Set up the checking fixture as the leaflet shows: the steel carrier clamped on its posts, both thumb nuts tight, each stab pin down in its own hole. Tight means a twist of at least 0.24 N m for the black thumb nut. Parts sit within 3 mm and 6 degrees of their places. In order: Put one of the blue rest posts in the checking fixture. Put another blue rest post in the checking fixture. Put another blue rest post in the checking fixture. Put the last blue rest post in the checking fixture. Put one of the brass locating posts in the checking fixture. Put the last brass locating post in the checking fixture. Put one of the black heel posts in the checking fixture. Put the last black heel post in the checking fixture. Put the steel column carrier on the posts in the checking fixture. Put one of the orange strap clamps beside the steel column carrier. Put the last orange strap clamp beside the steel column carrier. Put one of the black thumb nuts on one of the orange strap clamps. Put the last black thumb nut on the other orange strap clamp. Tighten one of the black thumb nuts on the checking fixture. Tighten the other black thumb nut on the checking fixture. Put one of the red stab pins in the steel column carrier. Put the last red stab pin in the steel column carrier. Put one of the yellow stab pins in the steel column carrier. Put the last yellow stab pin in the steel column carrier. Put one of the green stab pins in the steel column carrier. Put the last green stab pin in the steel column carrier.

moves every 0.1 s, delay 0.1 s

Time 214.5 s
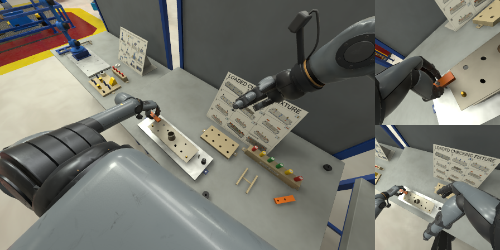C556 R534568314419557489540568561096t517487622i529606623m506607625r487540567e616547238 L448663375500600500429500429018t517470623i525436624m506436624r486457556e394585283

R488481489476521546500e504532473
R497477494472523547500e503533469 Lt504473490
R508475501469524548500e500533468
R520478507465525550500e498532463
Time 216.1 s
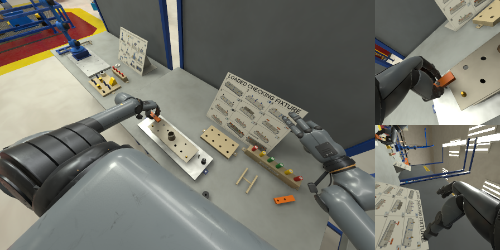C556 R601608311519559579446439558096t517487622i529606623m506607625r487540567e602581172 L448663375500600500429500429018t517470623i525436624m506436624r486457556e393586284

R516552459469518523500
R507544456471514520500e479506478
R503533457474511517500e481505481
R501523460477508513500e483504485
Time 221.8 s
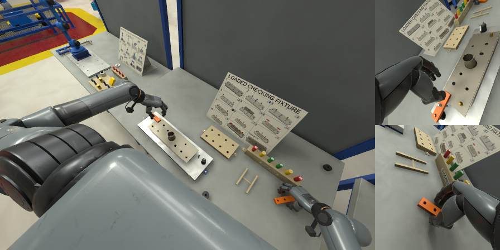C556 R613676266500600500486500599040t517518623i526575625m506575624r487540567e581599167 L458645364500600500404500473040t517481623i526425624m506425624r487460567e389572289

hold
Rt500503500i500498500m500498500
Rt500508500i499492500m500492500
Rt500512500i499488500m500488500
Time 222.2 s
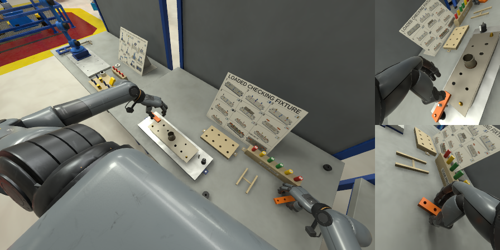C556 R613676265500600500486500599038t517520623i526574625m506574625r487540567e581599166 L458645364500600500404500473040t517481623i526425624m506425624r487460567e389572289

Rt500511500i499489500m500489500
Rt500503499i500499499m500500499
Rt501512496i500497498m500497497r500500497
Rt503523491i499492496m500491495
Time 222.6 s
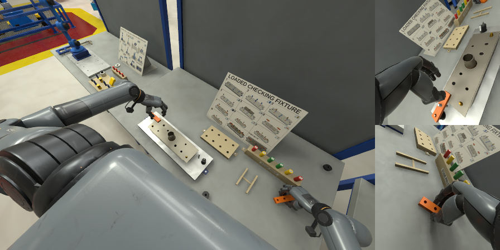C556 R613676265500600500486500599022t517527623i525566624m506566624r487540567e581599166 L458645364500600500404500473040t517481623i526425624m506425624r487460567e389572289

Rt503525490i499488496m500488495r500500497
Rt503526490i499484495m500485494r500500497
Rr500500497
Rr500500497
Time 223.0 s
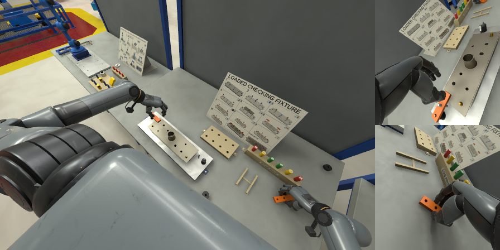C556 R613676265500600500486500599018t517531622i525565624m506565623r487540562e581599166 L458645364500600500404500473040t517481623i526425624m506425624r487460567e389572289

Rr500500497
hold
R500498500r500501498
R500491500
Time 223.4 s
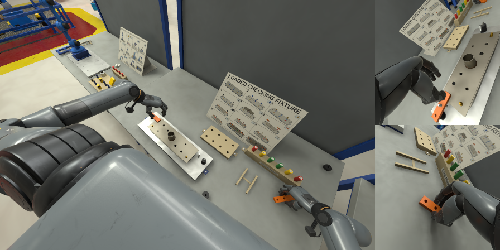C556 R613676265500600500486500599018t517530623i525565624m506565623r487540559e581599166 L458645364500600500404500473040t517481623i526425624m506425624r487460567e389572289

R500481500
R500466500r500501499
R500454500
R500450500
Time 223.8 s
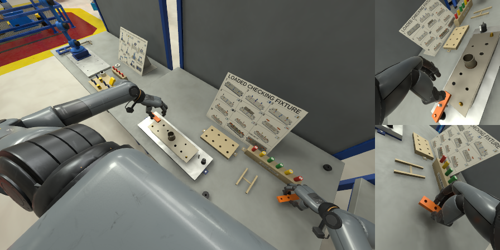C556 R613666265500600500486500599018t517530623i525565624m506565623r487542558e582597164 L458645364500600500404500473040t517481623i526425624m506425624r487460567e388572289

R500453500
R500464500
R500477500
R500488500
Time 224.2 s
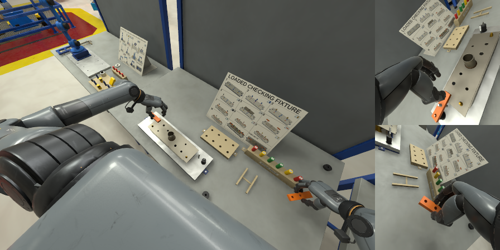C556 R613648265500600500486500599018t517530623i525565624m506565623r487542557e585590160 L458645364500600500404500473040t517481623i526425624m506425624r487460567e389572289

hold
hold
hold
B501500503
B502500513
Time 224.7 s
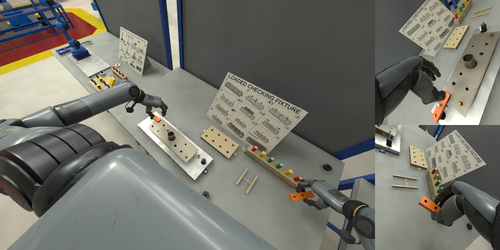C556 R613646265500600500486500599018t517530623i525565624m506565623r487542557e585589159 L458645364500600500404500473040t517481623i526425624m506425624r487460567e389572289

B505500529
R499500502 L499500500 B508500546
L498501501 B511501558
B513501567
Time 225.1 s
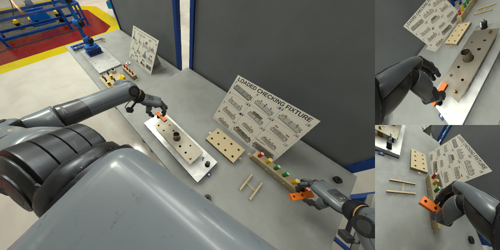C556 R613647266500600500486500599018t517530623i525565624m506565623r487542557e584589157 L458645364500600501404500473040t517481623i526425624m506425624r487460567e389572291

R499499502500499499500 B514501571
L499500500 B514501573
R500499500500500500500 B513501571
R500499499 B512501565
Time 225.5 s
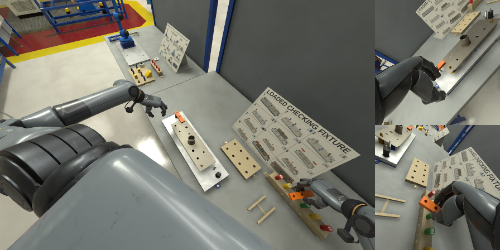C556 R613646266501600500486500599018t517530623i525565624m506565623r487542557e583589156 L457645364500600500404500473040t517481623i526425624m506425624r487460567e390572290

B510501555
B508501543
R500499498 L501499499 B506500528
B503500512
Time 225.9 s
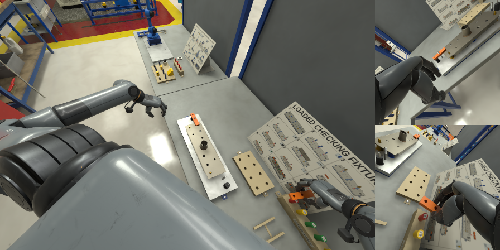C556 R613646266500600500486500599018t517530623i525565624m506565623r487542557e585589158 L458645364500600500404500473040t517481623i526425624m506425624r487460567e389572289

R500499497 L502499499
hold
R500499499
hold
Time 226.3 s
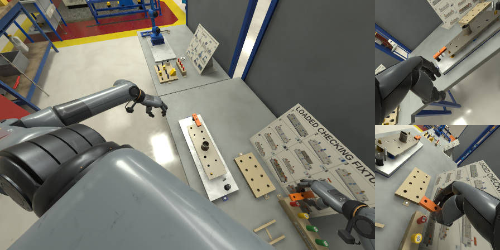C556 R613646265500600500486500599018t517530623i525565624m506565623r487542557e585589160 L458645364500600500404500473040t517481623i526425624m506425624r487460567e388572289

hold
R490499503500498500500
R479499506500494500500
R469500509500485500500
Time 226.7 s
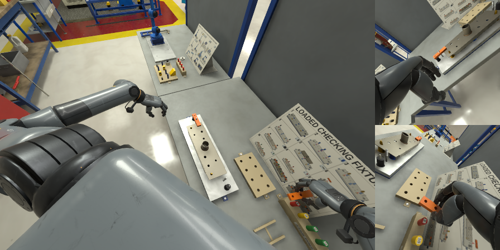C556 R610646266500600500484500599018t517530623i525565624m506565623r487542557e585589159 L458645364500600500404500473040t517481623i526425624m506425624r487460567e388572288

R464499511500476500500
R463499512500471501500
R465499512500469501500
R466500511500469501500
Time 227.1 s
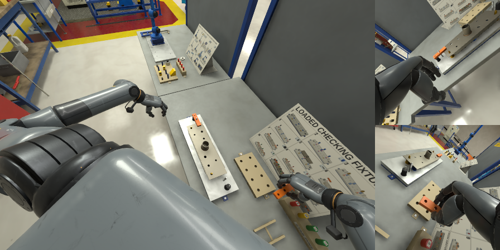C556 R595646271500600500450500587018t517530623i525565624m506565623r487542557e591588164 L458645364500600500404500473040t517481623i526425624m506425624r487460567e389572289

R465499510500469501500
R465499510500469500500
R465499511500469500500
R465499512500469501500
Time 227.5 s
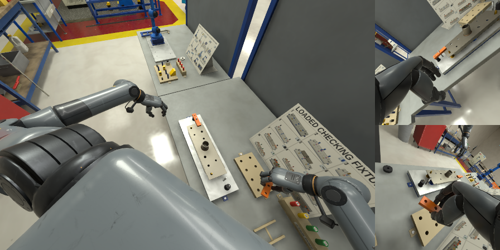C556 R580647276501600500417501556018t517530623i525565624m506565623r487542557e598590175 L458645364500600500404500473040t517481623i526425624m506425624r487460567e388572289

R465499512500469501500
R465499511500470501500
R465499510500470501500e500513541
R465500510500470501500
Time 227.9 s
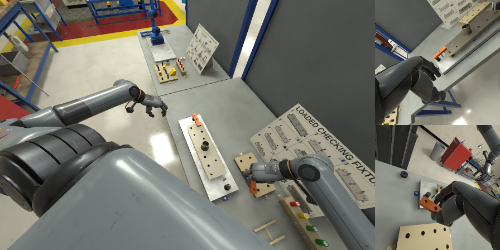C556 R565647280500600500401500513018t517530623i525565624m506564623r487542557e602594191 L458645364500600500404500473040t517481623i526425624m506425624r487460567e388572288

R465501511500470500500t502527489m500487495r500501499
R464505512500473500500
R464509512500478500500
R474512508500487500500
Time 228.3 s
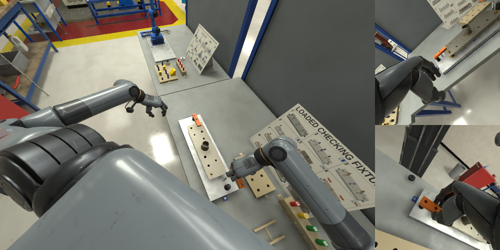C556 R550649285500600500404500471018t516530622i525565624m506565624r486543556e600599210 L458645364500600500404500473040t517481623i526425624m506425624r487460567e388572289

R486512504
R495508500
hold
hold
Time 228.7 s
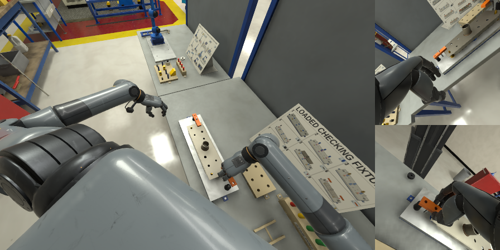C556 R545653287501600500407500464018t516530622i525565624m506565624r486543556e597601217 L458645364500600500404500473040t517481623i526425624m506425624r487460567e389572289

hold
hold
R498500499
R497501497t505526490m500486494
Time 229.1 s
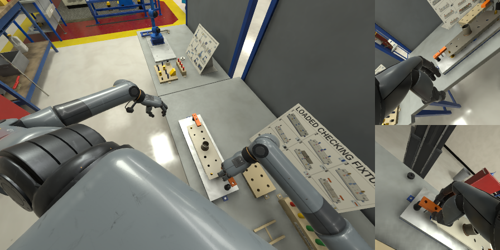C556 R545653287500600500407500464018t516530622i525565624m506565624r486543556e597601217 L458645364500600500404500473040t517481623i526425624m506425624r487460567e389572288

R496501496
R497502497500501500500
R498503498
R499503499
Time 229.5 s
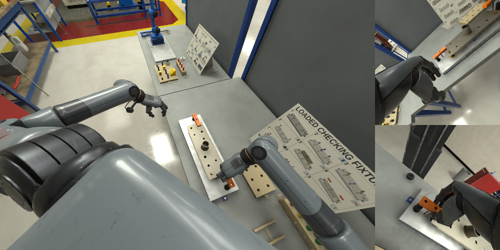C556 R543654286500600500406500465018t517530623i525565624m506565624r486543556e596602216 L458645364500600500404500473040t517481623i526425624m506425624r487460567e389572289

R500503499
R500503499
R500504500500501500500
R500506500
